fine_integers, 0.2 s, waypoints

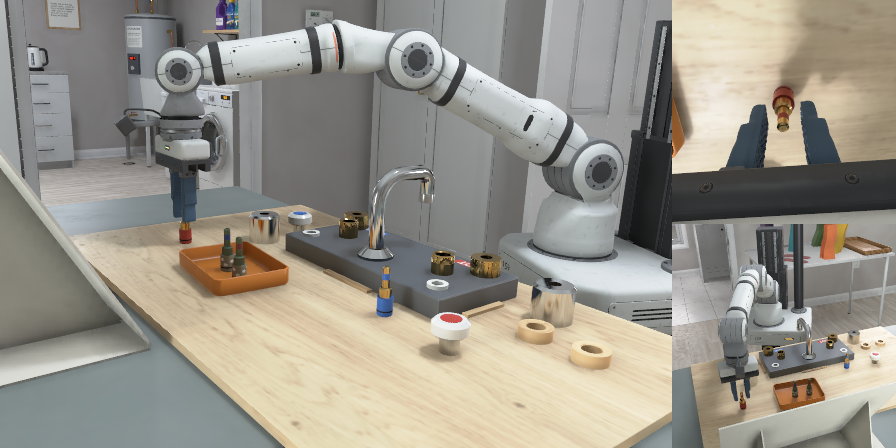R 786 20 864, -1 0 -100, 41 -91 -1, 26. Camera 765 1055 1117, -21 -94 -26, -98 21 3
78639,1966,86430,-30671,-6528,78,2617

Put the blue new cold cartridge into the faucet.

78618,1980,86434,-30673,-6531,63,44
